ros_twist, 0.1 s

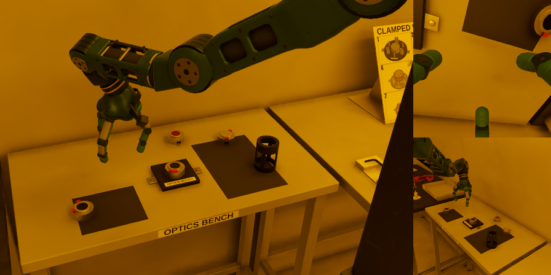R 537 228 962, 6 13 -99, 35 93 14, 92, tips 0 -58 153, 45 26 153, -45 26 153. Camera -366 560 1601, 70 -46 -54, -53 -85 4

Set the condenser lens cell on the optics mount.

twist: {linear: {x: -0.120, y: 0.225, z: 0.079}, angular: {x: -0.19, y: -0.02, z: 1.59}}
gripper: {position: 0.080}
thumb: {thumb_x: 0.000, thumb_y: 0.025, thumb_z: 0.000}
index: {index_x: 0.022, index_y: 0.014, index_z: 0.000}
middle: {middle_x: -0.022, middle_y: 0.014, middle_z: 0.000}
